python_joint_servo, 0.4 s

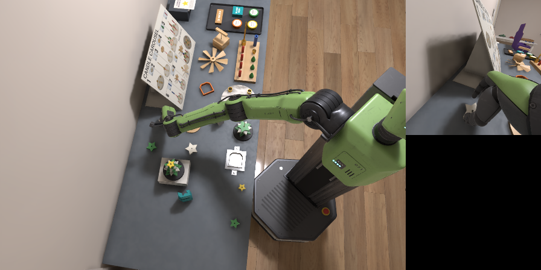R joints 16 46 49 -74 130, 374 -703 842, 28 -31 -91, -75 -67 0, 24, tips 15 19 124, 15 73 126, 7 43 74, -10 40 66. Torso joints 778. Base. Camera 590 -77 2164, -22 -30 -93, -75 66 -4
arm.servo_j([0.273, 0.797, 0.855, -1.283, 2.272])
arm.gripper.move(0.024)
arm.move_thumb(0.015, 0.019, 0.124)
arm.move_index(0.015, 0.073, 0.126)
arm.move_middle(0.007, 0.043, 0.074)
arm.move_ring(-0.010, 0.040, 0.066)
torso.move(0.778)
base.move(0.000, 0.000, 0.000)

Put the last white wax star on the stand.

arm.servo_j([0.222, 0.788, 0.840, -1.137, 2.218])
arm.gripper.move(0.022)
arm.move_thumb(0.015, 0.021, 0.124)
arm.move_middle(0.006, 0.043, 0.074)
arm.move_ring(-0.010, 0.040, 0.067)
